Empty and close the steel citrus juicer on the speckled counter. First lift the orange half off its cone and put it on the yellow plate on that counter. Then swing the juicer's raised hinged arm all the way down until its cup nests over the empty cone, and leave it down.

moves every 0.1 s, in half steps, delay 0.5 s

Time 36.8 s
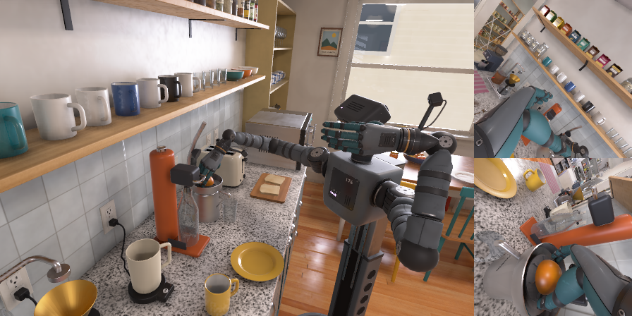C523 R472645528461591513469500405086t515496625i524597625m506597625r490540566l478539559e551618574 L573549428442507581581507558096t515512623i521394624m504394625r487393622l472396602e610608377

Rt500504500i500494500m500495500
Rt500504500i500494500m500495500
Rt500504500i500494500m500495500
Rt500504500i500494500m500495500
Rt500504500i500499500m500495500
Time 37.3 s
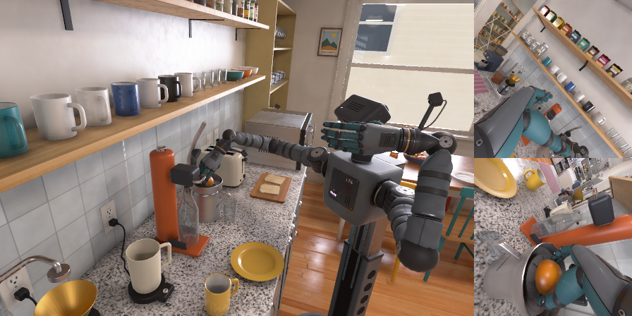C523 R472645528461591513469500405075t515501625i524590625m506592625r490540566l478539559e551618574 L572549428442507581581507558096t515512623i521394624m504394625r487393622l472396602e610608377

Rt500499500m500495500
Rm500495500
Rt499500500m501500500
Rt500508500i500497500m500499500r500500499
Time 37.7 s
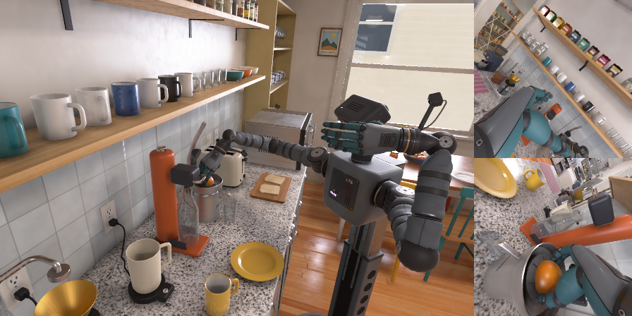C523 R472645528461591513469500405065t515505625i524584625m506586625r490540566l478539559e551618574 L572549428442507581581507558096t515512623i521394624m504394625r487393622l472396602e610608377

Rt501514500i500494500m500497499r500500497l501500498
R504496499t501517500i499493500m500494499
R508482497t501515500i499492500m500493499r500500497l501501497
R515464494t501515499i499491500m500492499r500500497
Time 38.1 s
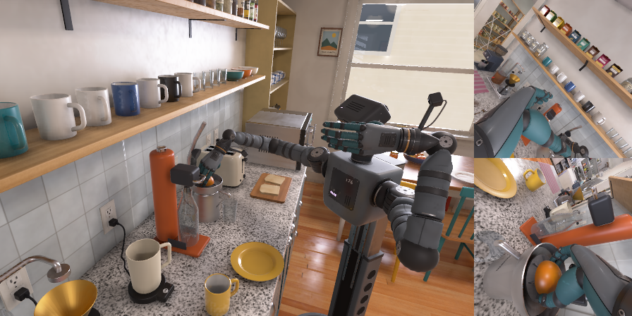C523 R472645528461591513469500405064t515504625i524584625m506582625r490540566l478539559e551618574 L572549428442507581581507558096t515512623i521394624m504394625r487393622l472396602e610608377

R527454492t501514499l501500498
R540454487r500500497l500500498
R542462488l500500498
R536474489
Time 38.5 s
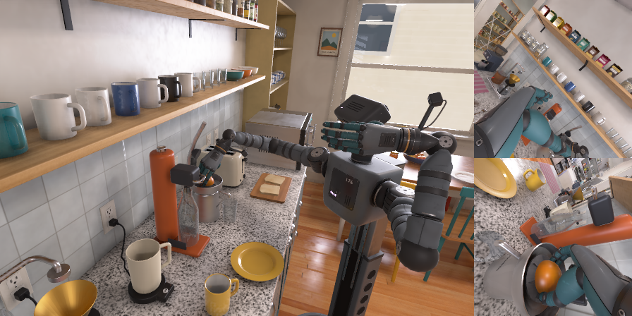C523 R472643528462591513469500405060t515508625i524584625m506582625r490540563l479540557e551618574 L572549428442507581581507558096t515512623i521394624m504394625r487393622l472396602e610608377

R521486493r500501497l500501498
hold
hold
Rt500515499r500501498l500501498
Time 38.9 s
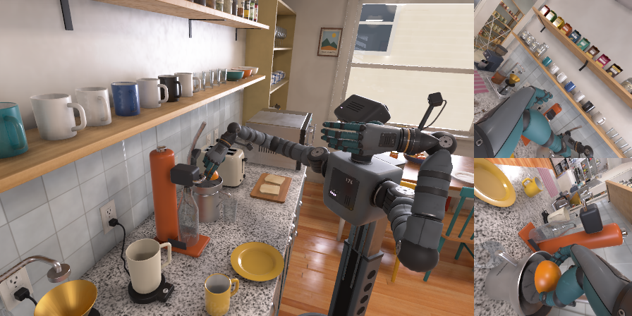C523 R479634526461591513469500405060t515507625i524583626m506581625r490540560l479540554e553615576 L573549428442507581582507558096t515512623i521394624m504394625r487393622l472396602e610608377

R506498499500498500500
R518500486500492500500
R534504470500488500500r499502499
R550512448500482500500
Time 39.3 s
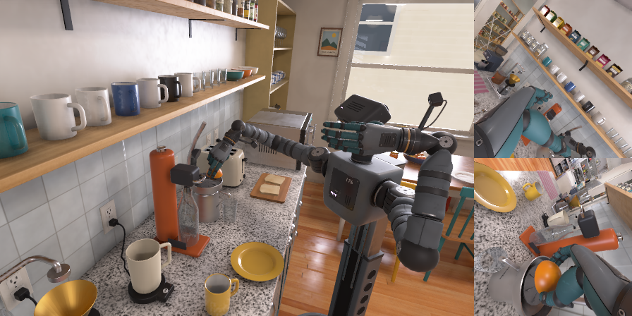C523 R481633525461591513469500405060t515507625i524583626m506581625r490541557l478541552e554614576 L572549428442507581581507558096t515512623i521394624m504394625r487393622l472396602e610608377

R562520432500478500500
R563526422500478500500
R562530418500478500500e485508492
R558536417500480500500
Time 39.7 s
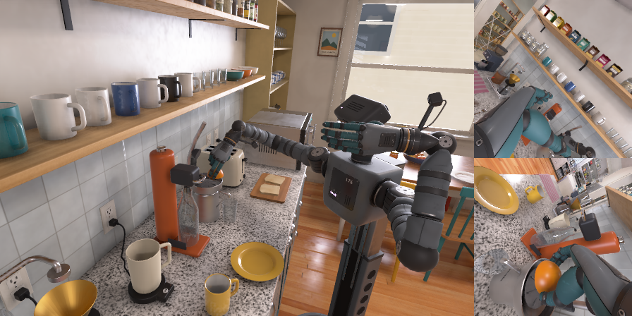C523 R485633522461591511474500404059t515507625i524583626m506581625r490542556l478542551e555614577 L572549428442507581582507558096t515512623i521394624m504394625r487393622l472396602e610608377

R556538417498480500500
R556542417498480500500
R552544418500482500500
R550548418500482500500
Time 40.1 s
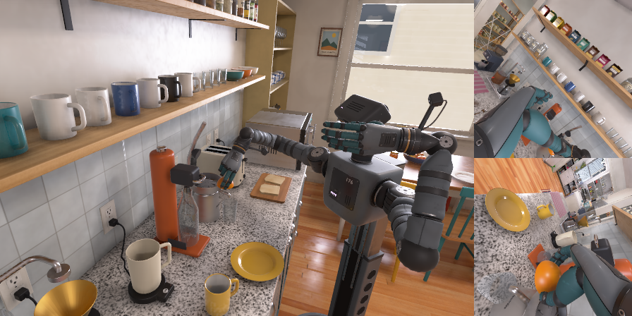C523 R498639505460591504490501400059t515507625i524583626m506581625r490543555l478542551e554615576 L573549428442507581581507558096t515512623i521394624m504394625r487393622l472396602e610608377

R550550420500480500500
R547552422498480500500
R545556424498480500500e471542445
R544562427500480500500e476542442
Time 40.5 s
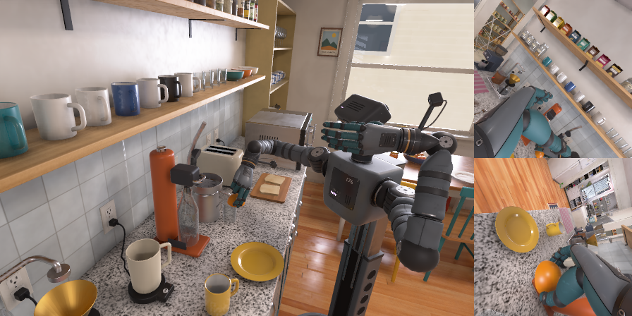C523 R509649486459591498505500400059t515507625i524583626m506581625r490543555l478542551e547621570 L573549428442507581581507558096t515512623i521394624m504394625r487393622l472396602e610608377

R540566431500478500500
R535574438498478500500
R529576452498482502500
R520564471500488502500
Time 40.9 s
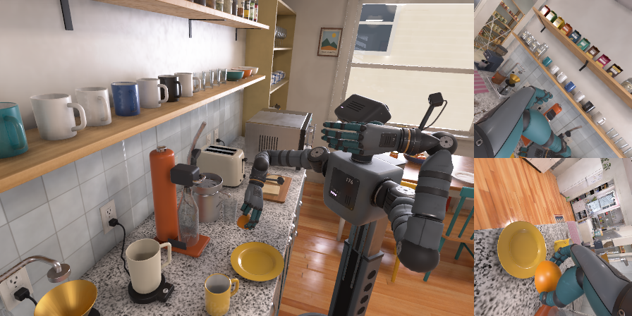C523 R519661468460591492520500402059t515507625i524583626m506581625r490543555l478542551e540631558 L573549428442507581581507558096t515512623i521394624m504394625r487393622l472396602e610608377

R512548488500494500500
R505536497
R502524500
R502510502
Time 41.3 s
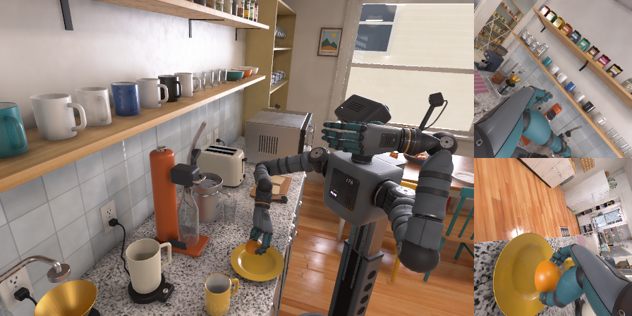C523 R527678453462591486535500406059t515507625i524583626m506581625r490543555l478542551e538641547 L573549428442507581581507558096t515512623i521394624m504394625r487393622l472396602e610608377

hold
hold
Rt501511499i500495499m500495499
Rt500504500i500498500m500498500
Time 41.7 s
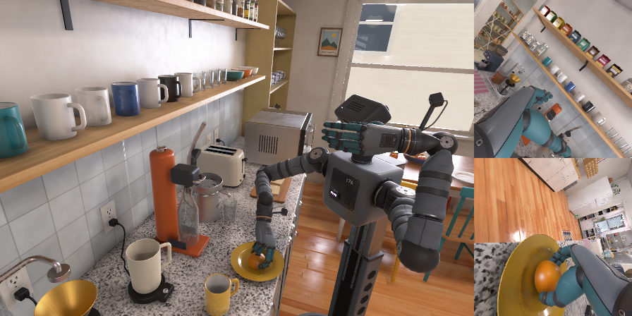C523 R528686451462591485537500407059t515507625i523582626m506581625r490543555l478542551e540645545 L573549428442507581581507558096t515512623i521394624m504394625r487393622l472396602e610608377

Rt500499500i500501500m500501500
R502500502t500499500i500502500m500502500
Rt500499500i500503500m500502500
Rt500499500i500503500m500503500
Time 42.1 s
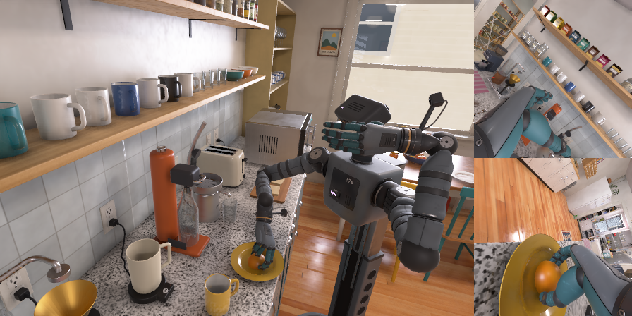C523 R528686451462591484537500407060t515507625i523582625m506581625r490543555l478542551e540645545 L573549428442507581581507558096t515512623i521394624m504394625r487393622l472396602e610608377

Rt500495500i500508500m500507500r500499501l500499501
Rt500490500i501515500m500514500r500499502
Ri501516499r500498506l501498505
Rt500496500i501512499r500499504l501499503
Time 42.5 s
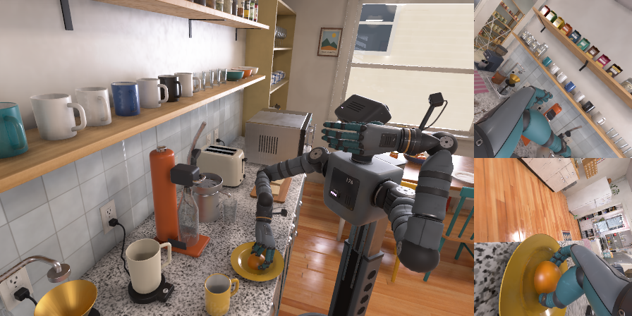C523 R528686451462591485537500407064t515504624i523584625m506583626r490543555l478542551e540645545 L573549428442507581581507558096t515512623i521394624m504394625r487393622l472396602e610608377

Rt500501500i500503500r500499507l501499506
R502496502i500501500
R502480502r500499505l501499504
R502460502498502500500i500498500r500500502l500500502
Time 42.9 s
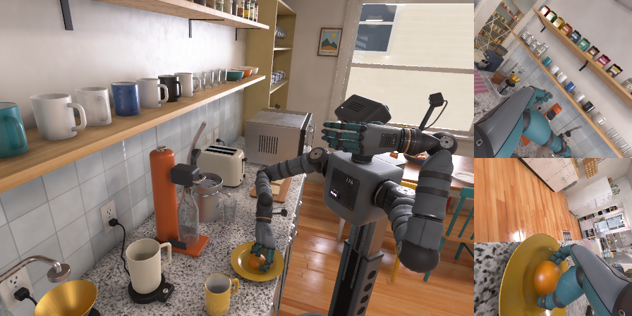C523 R528686451462591485537500407086t515496624i524598625m506595626r490542558l478541553e540645545 L573549428442507581581507558096t515512623i521394624m504394625r487393622l472396602e610608377

R499444508492510499500i500498500l500500501
R496438518484518496500i500498500
R494438529481524493500
R493442537479526493500
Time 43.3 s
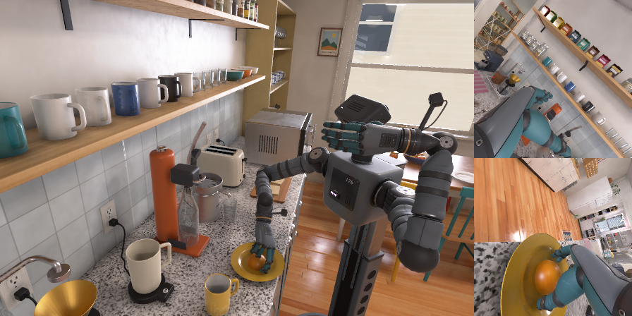C523 R528685451462591485537500407087t515496624i524600625m506597626r490540565l479539558e539645545 L573549428442507581581507558096t515512623i521394624m504394625r487393622l472396602e610608377

R489440547479526493500
R486436557479526493500
R483432564479526493500
R482430568479526493500
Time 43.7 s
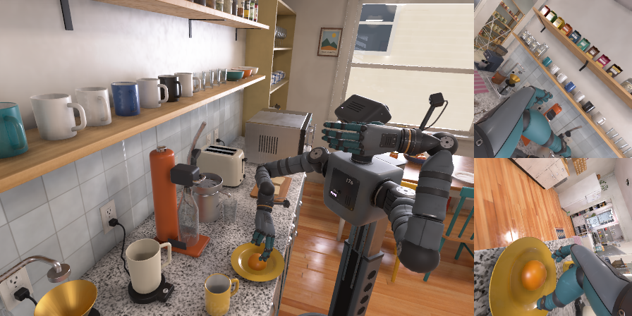C523 R527671455463591480525490404086t515497624i524598625m506597626r490541566l478539559e540640552 L573549428442507581582507558096t515512623i521394624m504394625r487393622l472396602e610608377

R482430572481526493500
R480432574483524494500
R480432574483522494500
R480434572483522494500e586400534
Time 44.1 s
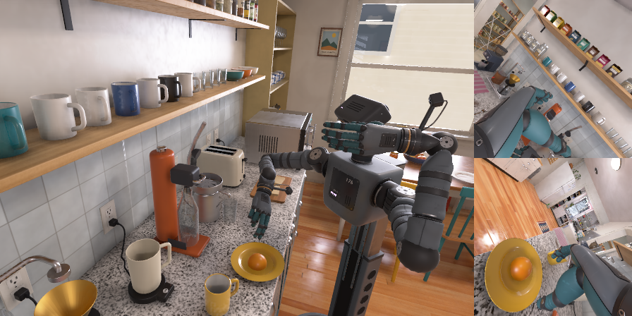C523 R524657466463589473505472404086t515497624i524597625m506597626r490541566l478539559e548630568 L573549428442507581582507558096t515512623i521394624m504394625r487393622l472396602e610608377

R476434571482522496500e582436522
R474434573482522496500e574478518
R474434573482522496500e566508519
R474436573483522494500e552520515
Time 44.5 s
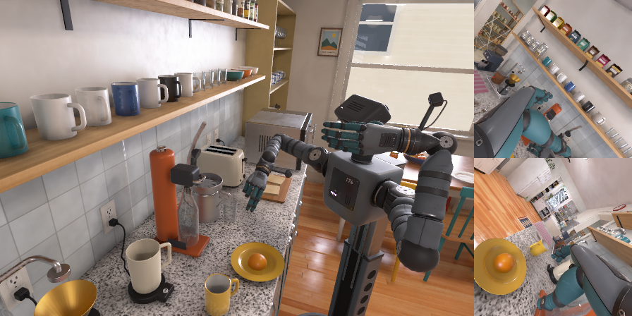C523 R519641482462586467485459410086t515497624i524597625m506597626r490541566l478539559e564606582 L573549428442507581582507558096t515512623i521394624m504394625r487393622l472396602e610608377

R473436575483522494500e543518510
R471436575483522494500
R470436572483522494500
R468436570483522494500
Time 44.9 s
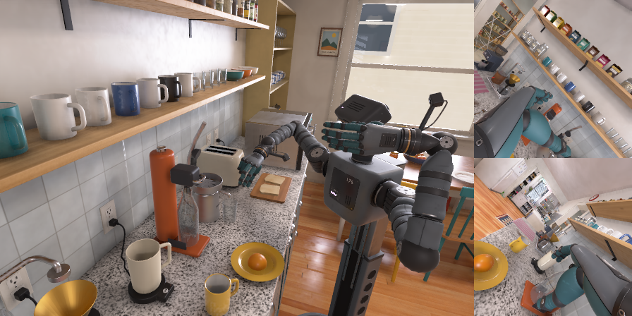C523 R513626498459583462469448421086t515497624i524597625m506597626r490541566l478539559e582599587 L573549428442507581582507558096t515512623i521394624m504394625r487393622l472396602e610609377

R464438570483524494500
R460438567481526493500
R457442563479526493500
R454446558479528493500
